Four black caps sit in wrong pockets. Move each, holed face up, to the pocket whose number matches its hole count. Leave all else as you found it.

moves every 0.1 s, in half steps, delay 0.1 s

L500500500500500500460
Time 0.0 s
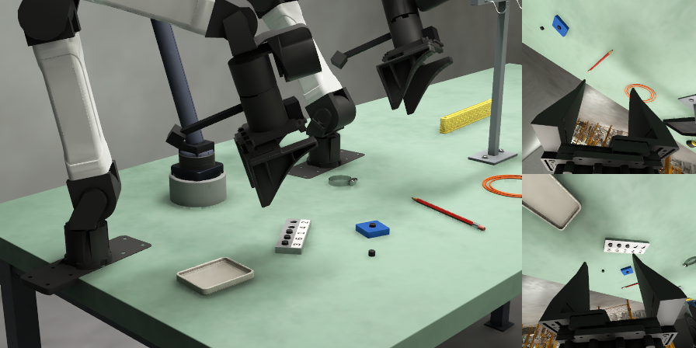C518 R502605554539592510477499597075 L562594621524584452556529578075

R503500486500506500500 L498496482500510494460
R504500465500516500500 L496490456499528484460
R505500435500530500500 L480490424500548477479
R507498402500542500500 L458494394501570476500
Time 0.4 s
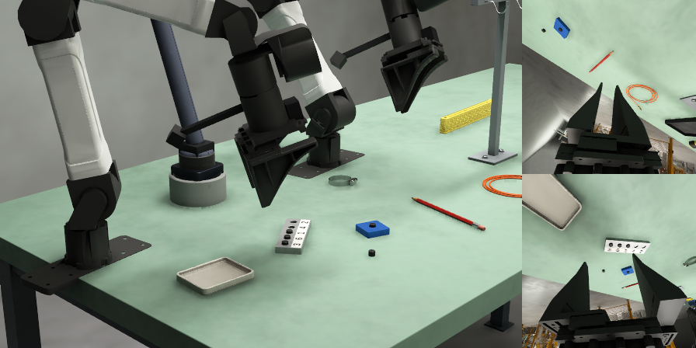C518 R502605552539592509479499598075 L561594619522584451560528575020

R504498383500552500500 L441500372504580476500
R498496371500558500500 L427506360506584477500
R492496371500558500500 L420512356504580479500
R485496376499558499500 L417520359506574480500
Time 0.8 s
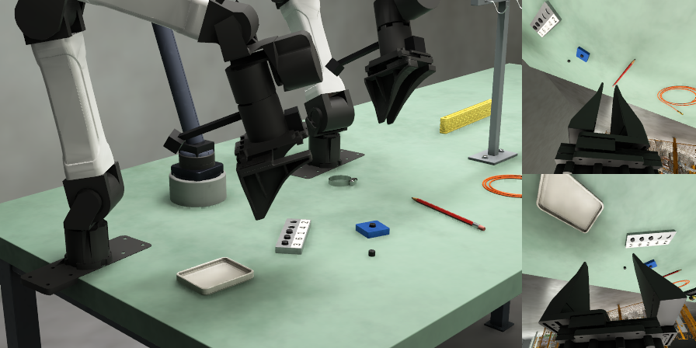C518 R501605537539592501501499600075 L551596604508585449584522550020

R481496386500554497500 L414524362503568480500
R481496400500548497500 L413526360501562479500
R484494419500538497500 L410526358498558479500
R488494438499530499500 L409526356496554479500
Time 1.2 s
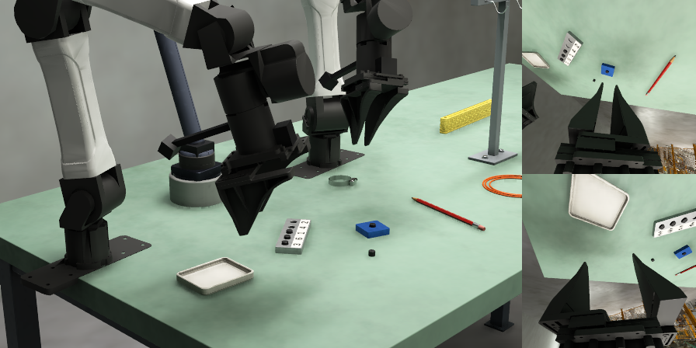C518 R497606522538592492524499597075 L538601588497588453597515521020

R496494456 L406528356493548479500
L406532359490544479500
R506494480497508497500 L406538365489540480500
R507494487 L406542370487536482500
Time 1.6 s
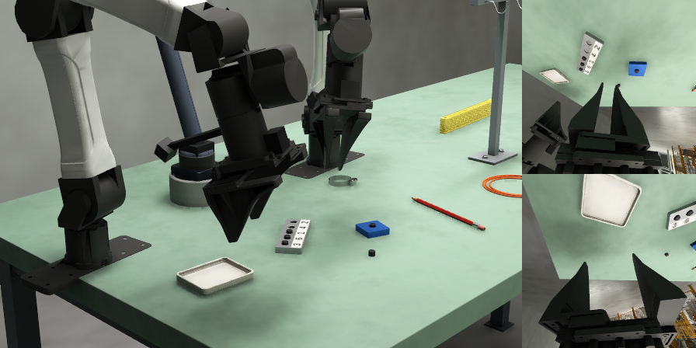C518 R495606517537592488533499595075 L525606572492589455600508498020

L413540383487530485500
L423538396489524486500
L439530414489518489500
L456522431491514492500
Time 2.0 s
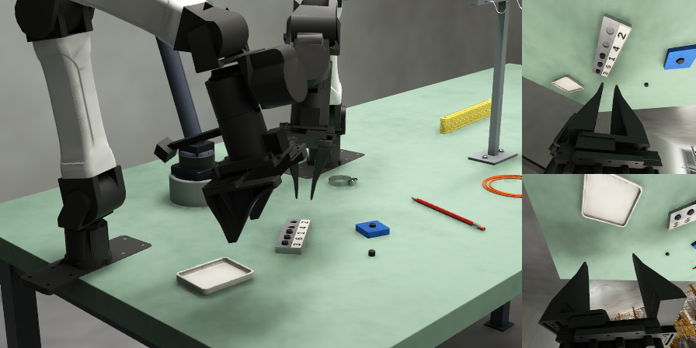C518 R495606517537592488533499594075 L511613557491588454599502483020

L473514448
L484508462
hold
hold
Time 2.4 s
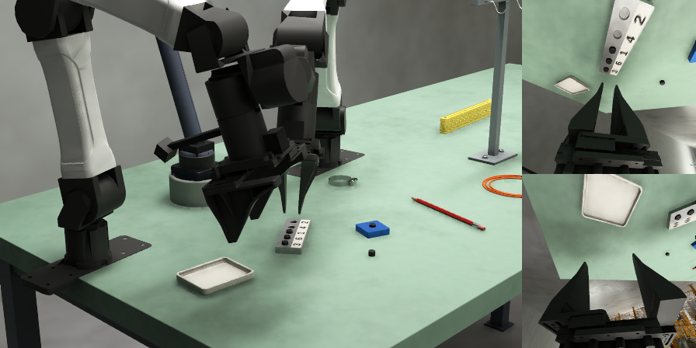C518 R495606517537592488533499594075 L509615553491588453598500480020

hold
L493498482494504497500
L493496476487506496500
L490494470479508496500
L488492466470510496500
L486498469469512495500
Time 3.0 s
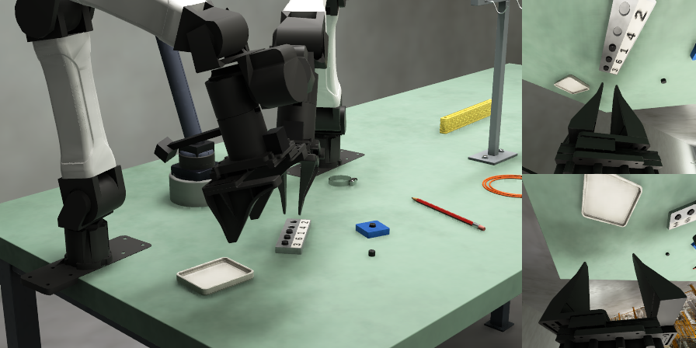C518 R495606517537592488533499594075 L509615552491587452598499479020

L487530485476514493500
L489552492482516490500
L490556493486514492500
L490552496
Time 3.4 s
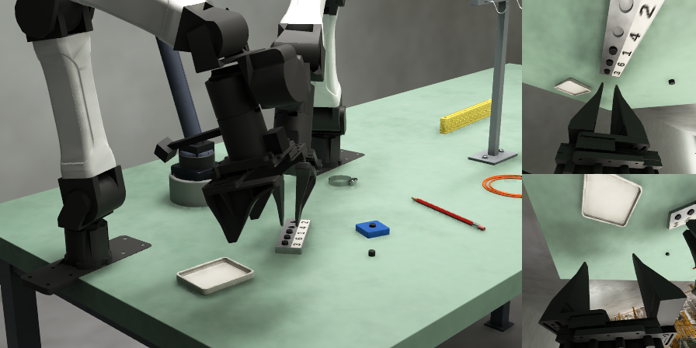C518 R495606517537592488533499594075 L507619550490584446597496475020

L494536494491508494500
L494524492
hold
hold
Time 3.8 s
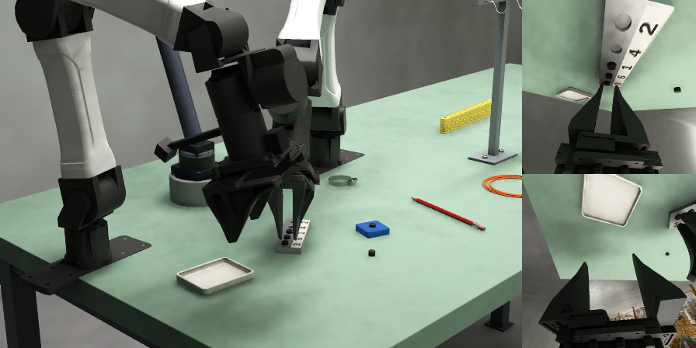C518 R495606517537592488533499594075 L507624550489582443596493472020

hold
L497518503
hold
hold
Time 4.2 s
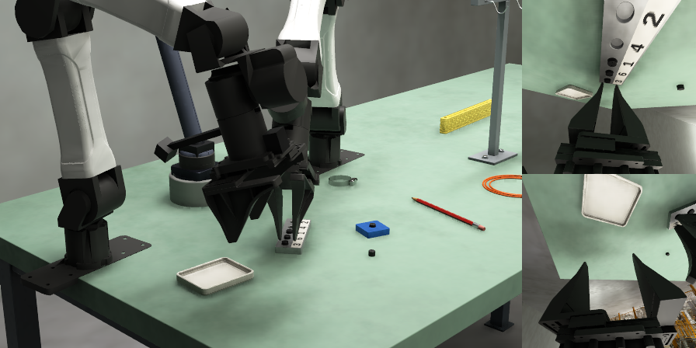C518 R495606517537592488533499594075 L506623549489581442596493472020

L497522511507490504500
L497526517511480511500
L497528517514480511500
L499532518514484508500
L500534517
L500532514513494501495
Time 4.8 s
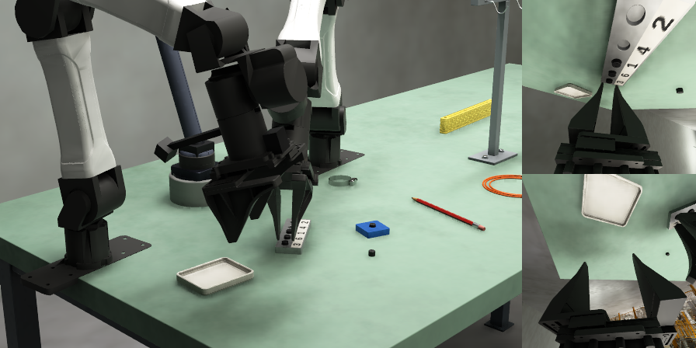C518 R495606517537592488533499594075 L506624550489581442597497477020

L500522508508496500500
L500514506506498500495
L500512506504498501500
L500512506504498501497
